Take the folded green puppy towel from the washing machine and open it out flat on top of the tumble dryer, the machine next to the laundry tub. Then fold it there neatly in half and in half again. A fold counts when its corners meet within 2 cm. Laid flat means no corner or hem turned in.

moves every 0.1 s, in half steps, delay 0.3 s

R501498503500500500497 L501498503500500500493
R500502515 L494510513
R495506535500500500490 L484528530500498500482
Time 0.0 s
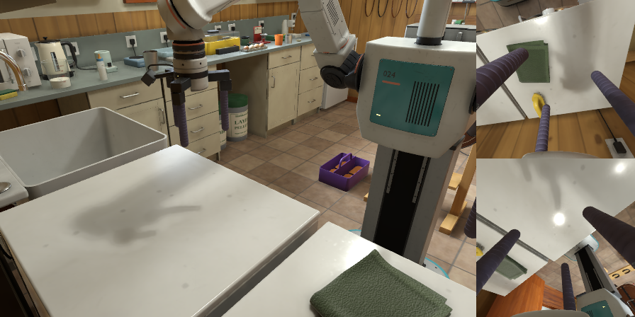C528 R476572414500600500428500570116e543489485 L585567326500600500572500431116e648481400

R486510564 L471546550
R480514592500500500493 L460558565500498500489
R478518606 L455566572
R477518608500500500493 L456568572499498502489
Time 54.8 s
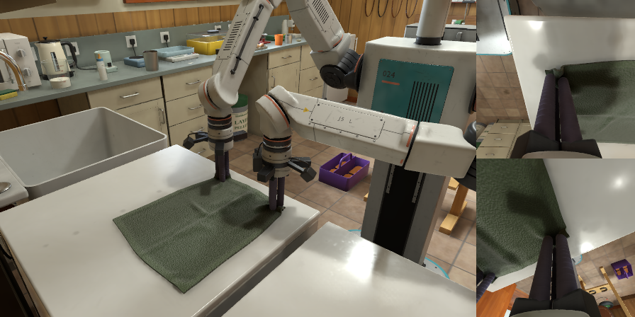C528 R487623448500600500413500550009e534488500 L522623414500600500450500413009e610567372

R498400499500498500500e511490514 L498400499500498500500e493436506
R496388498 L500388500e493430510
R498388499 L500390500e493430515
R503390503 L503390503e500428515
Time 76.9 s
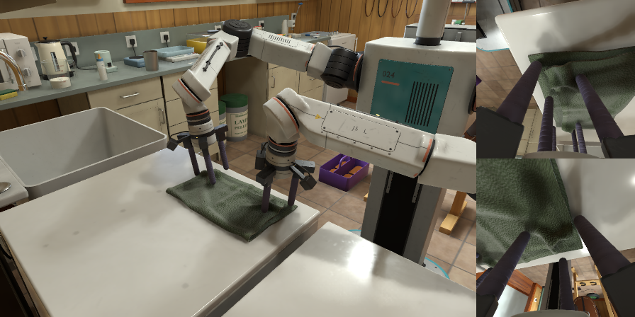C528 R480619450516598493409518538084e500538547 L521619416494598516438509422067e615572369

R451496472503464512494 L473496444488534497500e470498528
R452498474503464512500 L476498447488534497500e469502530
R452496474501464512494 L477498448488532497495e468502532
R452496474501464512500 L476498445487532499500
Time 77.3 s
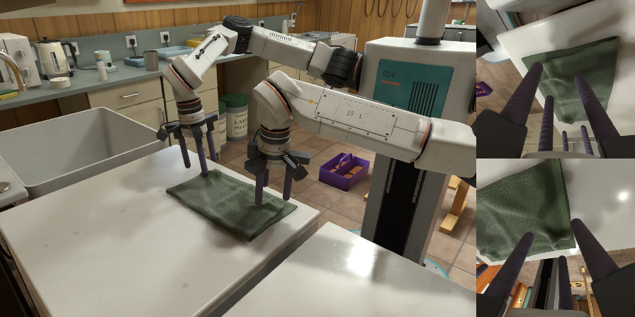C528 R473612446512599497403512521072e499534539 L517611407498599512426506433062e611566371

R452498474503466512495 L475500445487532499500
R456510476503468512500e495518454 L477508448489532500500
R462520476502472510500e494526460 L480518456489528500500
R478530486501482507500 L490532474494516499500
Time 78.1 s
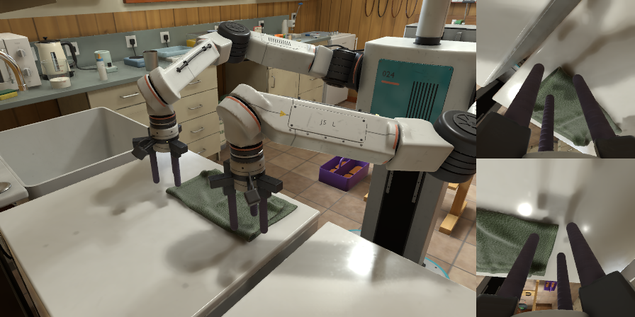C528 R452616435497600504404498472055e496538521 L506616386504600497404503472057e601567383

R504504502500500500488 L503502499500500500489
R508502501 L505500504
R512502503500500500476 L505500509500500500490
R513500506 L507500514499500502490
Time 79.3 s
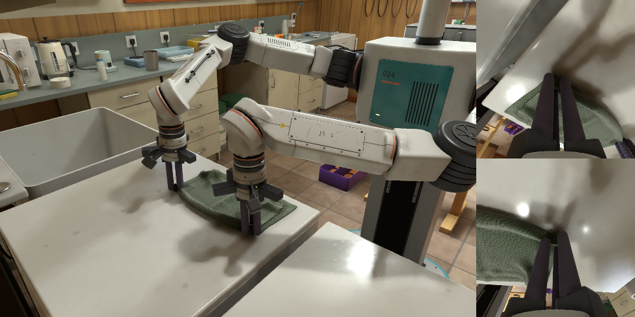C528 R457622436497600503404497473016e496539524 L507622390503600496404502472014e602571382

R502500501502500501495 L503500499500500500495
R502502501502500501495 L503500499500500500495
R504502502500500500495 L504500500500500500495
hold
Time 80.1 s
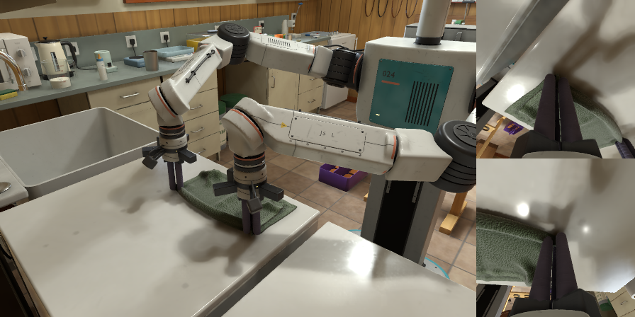C528 R457622436497600503404498472009e496539524 L507622390503600497404502472009e602571382

R505492504 L504492502
R510480507 L508480506
R518452513e504488515 L515452511e501478498
R528424521e506478525 L523424517e502466495
R538410528e510470531 L533412524e508454488
R545412531e512468532 L541412530e512446483
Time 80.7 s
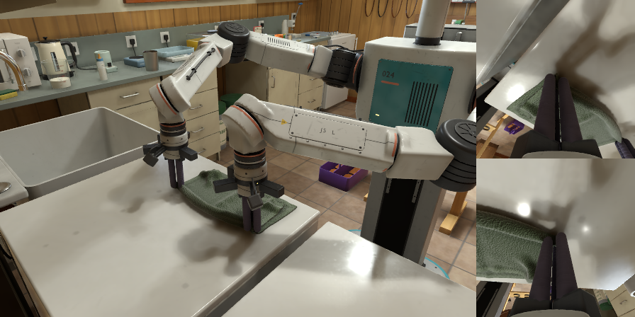C528 R458620437497600503404498472009e496538525 L508620391504600496404502472009e602570381

R550414536e514470537 L549414533e517444481
R556416541e516472542 L557416539e524440480
R566424547e518476548 L565424547e529440480
R573432553e519480550 L571432552e531442481
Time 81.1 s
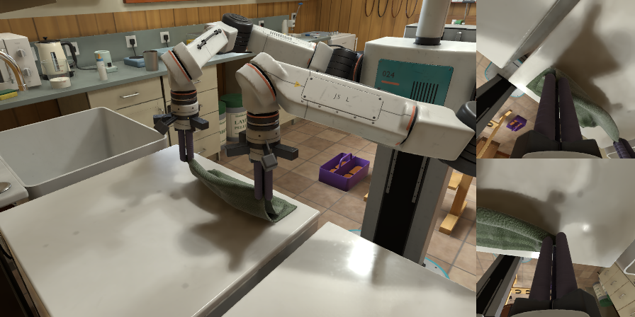C528 R466601443496600503404497472009e499532534 L515601397503600496404501472009e606560377

R578450560e518490557 L578450560e532452482
R583468564e519504561 L585470565e531462481
R586484567e518516563 L586486567e532472484
R582494566e518522558 L582494566e526480486
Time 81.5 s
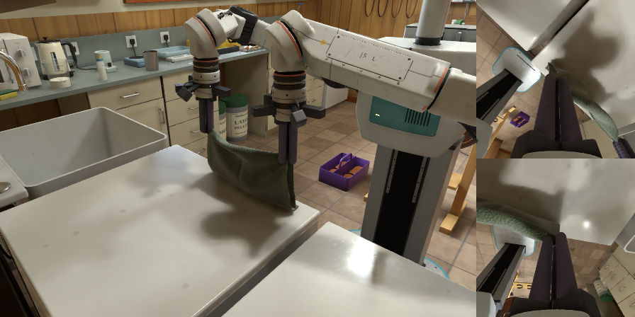C528 R481585454496600502404496472009e503527547 L529585407502600496404501472009e613547371

R560500547 L560498547
R535500525 L532500526
R516500509 L514500508
hold
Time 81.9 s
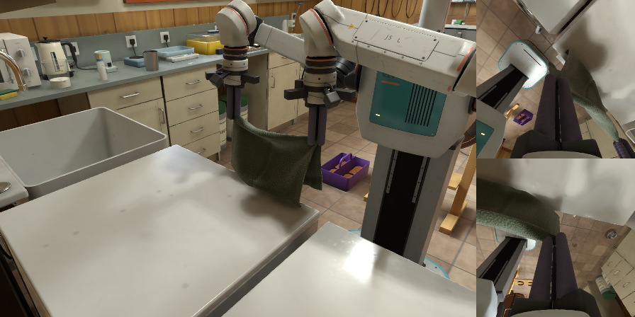C528 R498583468496600502404496472009e508530562 L547582421503600496404501472009e621540366

hold
hold
hold
hold
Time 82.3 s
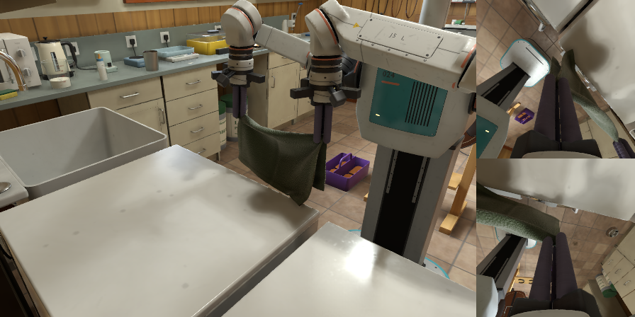C528 R501583470497600503404498472009e509531565 L549583423504600497404503472009e623539366

hold
hold
hold
hold
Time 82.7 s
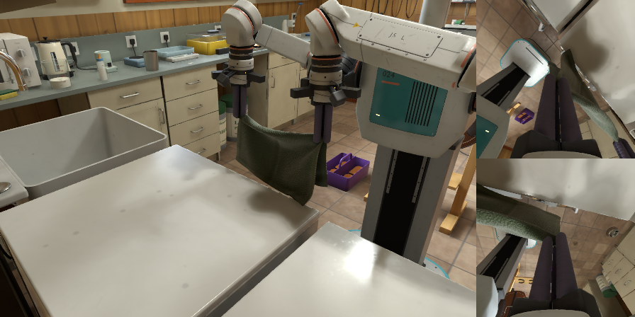C528 R501583470497600503404498472009e509531565 L549582423504600496404502472009e623539366

hold
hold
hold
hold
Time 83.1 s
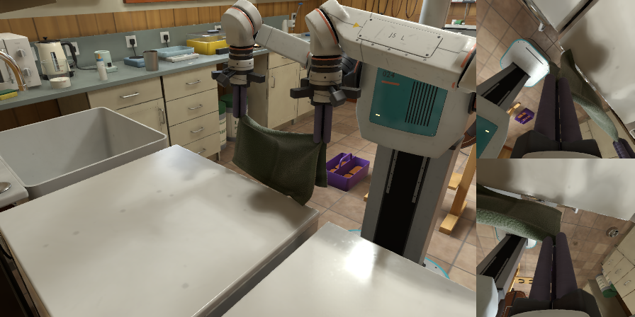C528 R501583470497600503404498472009e509531565 L549582423504600496404502472009e623539366

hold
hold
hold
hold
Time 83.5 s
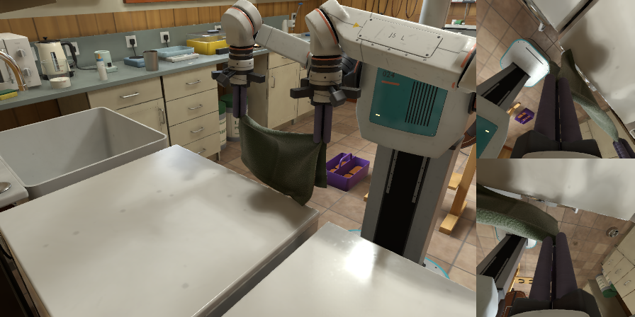C528 R501583470497600503404498472009e509531565 L549582423504600496404502472009e623539366

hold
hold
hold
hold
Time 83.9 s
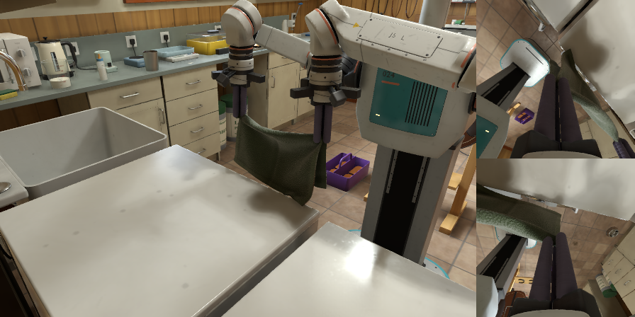C528 R501583470497600503404498472009e509531565 L549582423504600496404502472009e623539366

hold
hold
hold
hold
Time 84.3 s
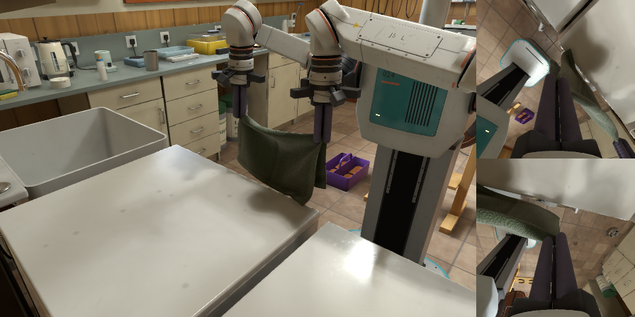C528 R501583470497600503404498472009e509531565 L549582423504600496404502472009e623539366

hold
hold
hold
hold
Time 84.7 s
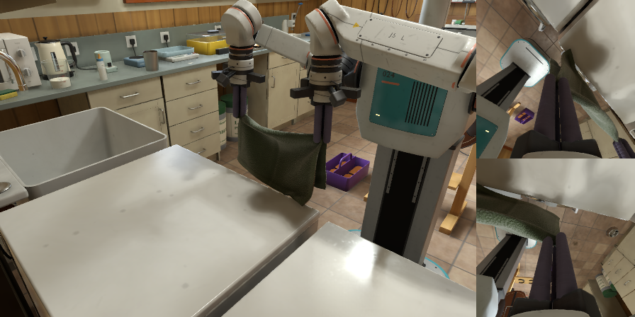C528 R501583470497600503404498472009e509531565 L549582423504600496404502472009e623539366

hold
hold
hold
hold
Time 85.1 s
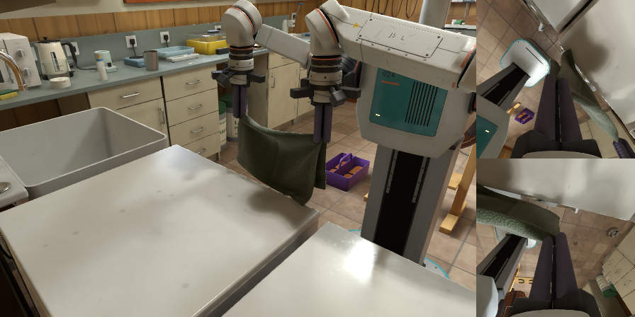C528 R501583470497600503404498472009e509531565 L549582423504600496404502472009e623539366

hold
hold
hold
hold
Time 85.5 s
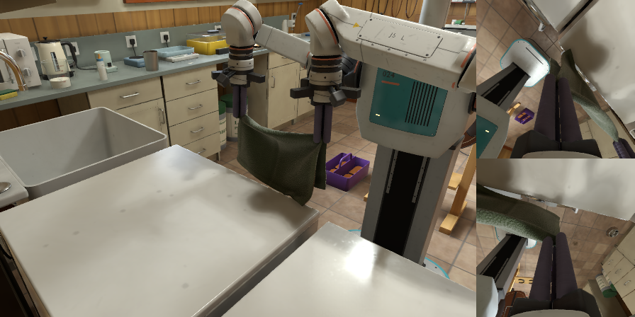C528 R501583470497600503404498472009e509531565 L549582423504600496404502472009e623539366

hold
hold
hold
R505498502 L505500502
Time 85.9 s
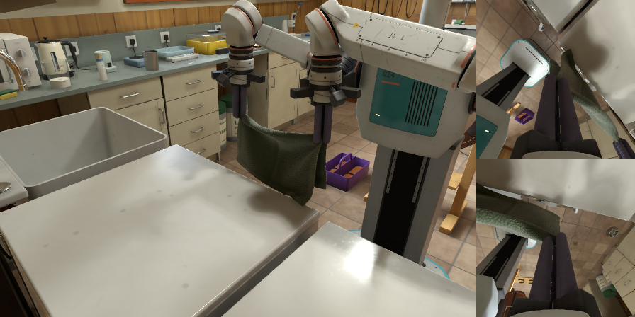C528 R501583470497600503404498472009e509531565 L549582423504600496404502472009e623539366

R513504510 L512504512
R521512521 L521512521
R522528523 L523530521e495526496
R516546514 L516548514
R495554491 L493554490
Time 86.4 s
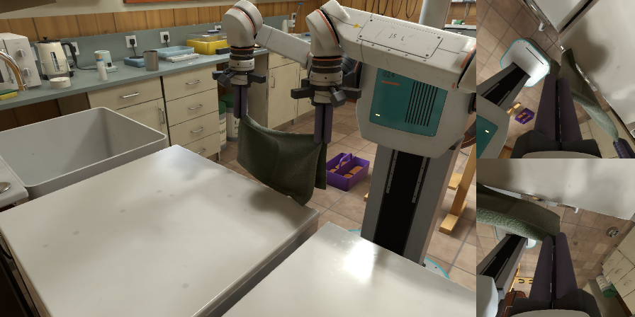C528 R502584471497600503404498472009e509532566 L550583424504600496404502472009e623539366

R473548468 L473548468
R455534449 L457534450e489546500
R446520440e478482442 L448522441e485542504
R442516439e479484436 L445518438e483536508
